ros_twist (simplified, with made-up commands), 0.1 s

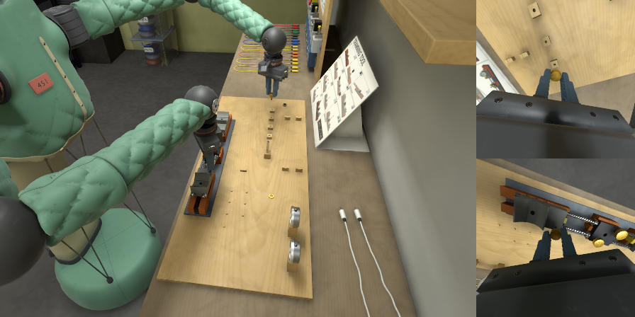R 663 -108 110, 0 0 -100, -52 86 0, 21. L 822 334 108, 1 0 -100, -85 53 -1, 21. Base. Camera 866 -743 720, -13 73 -67, 99 15 -3

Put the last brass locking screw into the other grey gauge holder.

right_twist: {linear: {x: 0.000, y: 0.000, z: 0.000}, angular: {x: 0.00, y: 0.00, z: 0.00}}
right_gripper: {position: 0.009}
left_twist: {linear: {x: -0.178, y: -0.195, z: 0.125}, angular: {x: 0.00, y: 0.00, z: 0.00}}
left_gripper: {position: 0.009}
cmd_vel: {linear: {x: 0.000, y: 0.000}, angular: {z: 0.00}}
